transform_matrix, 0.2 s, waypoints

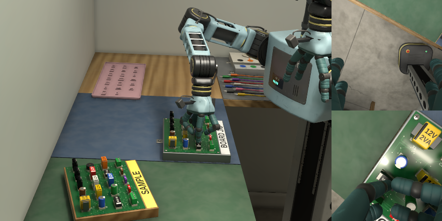R 477 50 62, 11 23 -97, 17 -96 -21, 0, tips 1 1 133, 19 13 106, -19 13 105, -19 -13 106. L 403 403 355, 0 0 -100, 0 -100 0, 112, tips 19 66 131, 19 -66 131, -19 -66 131, -19 66 131. Base. Camera 1200 1217 755, -42 -81 -40, -90 44 5
right matrix: 0.979 0.173 0.111 0.477 0.144 -0.962 0.231 0.050 0.147 -0.210 -0.966 0.062; gripper: 0.000; thumb: 0.001 0.001 0.133; index: 0.019 0.013 0.106; middle: -0.019 0.013 0.105; ring: -0.019 -0.013 0.106
left matrix: 1.000 0.000 -0.001 0.403 0.000 -1.000 -0.001 0.403 -0.001 0.001 -1.000 0.355; gripper: 0.112; thumb: 0.019 0.066 0.131; index: 0.019 -0.066 0.131; middle: -0.019 -0.066 0.131; ring: -0.019 0.066 0.131
base: 0.000 0.000 0.000

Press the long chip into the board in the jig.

right matrix: 0.979 0.173 0.111 0.476 0.144 -0.962 0.231 0.049 0.147 -0.210 -0.967 0.048; thumb: 0.001 0.000 0.133; ring: -0.019 -0.012 0.105
left matrix: 1.000 0.000 -0.002 0.402 0.000 -1.000 -0.002 0.403 -0.002 0.002 -1.000 0.355
